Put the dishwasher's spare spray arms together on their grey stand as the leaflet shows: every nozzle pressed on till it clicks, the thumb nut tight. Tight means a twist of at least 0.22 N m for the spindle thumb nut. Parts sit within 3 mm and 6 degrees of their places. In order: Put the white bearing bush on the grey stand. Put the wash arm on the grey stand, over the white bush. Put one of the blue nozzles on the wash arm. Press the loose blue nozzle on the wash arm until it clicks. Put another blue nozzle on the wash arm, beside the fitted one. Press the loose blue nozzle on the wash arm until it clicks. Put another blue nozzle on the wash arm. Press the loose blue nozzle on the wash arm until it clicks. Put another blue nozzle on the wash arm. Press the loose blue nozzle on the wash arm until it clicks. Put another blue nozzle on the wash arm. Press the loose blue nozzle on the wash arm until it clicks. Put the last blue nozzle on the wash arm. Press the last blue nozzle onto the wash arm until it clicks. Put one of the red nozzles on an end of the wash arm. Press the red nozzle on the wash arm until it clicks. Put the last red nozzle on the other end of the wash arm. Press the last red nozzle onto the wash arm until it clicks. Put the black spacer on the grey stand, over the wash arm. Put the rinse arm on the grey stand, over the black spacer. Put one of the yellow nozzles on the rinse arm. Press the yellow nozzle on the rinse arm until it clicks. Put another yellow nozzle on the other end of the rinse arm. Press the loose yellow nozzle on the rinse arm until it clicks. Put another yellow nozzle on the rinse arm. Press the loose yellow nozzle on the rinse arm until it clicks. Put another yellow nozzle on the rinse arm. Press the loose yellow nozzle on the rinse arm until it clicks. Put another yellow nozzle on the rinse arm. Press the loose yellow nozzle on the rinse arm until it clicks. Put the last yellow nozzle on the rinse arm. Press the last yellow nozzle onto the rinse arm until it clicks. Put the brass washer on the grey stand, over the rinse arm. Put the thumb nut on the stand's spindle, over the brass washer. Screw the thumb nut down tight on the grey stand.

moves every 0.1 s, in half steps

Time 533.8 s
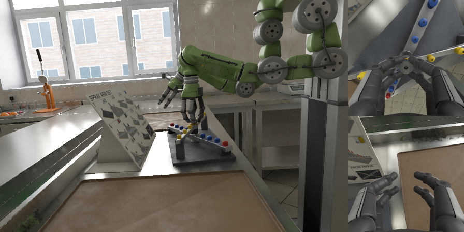C511 R489544553440579507512500599035t518475647i518525647m482526647r482475647e595531550 L522553483500600500561500579008t519512645i518488645m482487645r482512645e594508461

Lt500506501i500496500m500496501r500504501
Lt499511501i500490501m500490501r500510501
L502498500500492500500t499511502i500489502m500490502r500511502
L502498500500454500500t499508501i500490501m500490501r500510501
L502498498500412500500t500502501i500495501m500496501r500504501
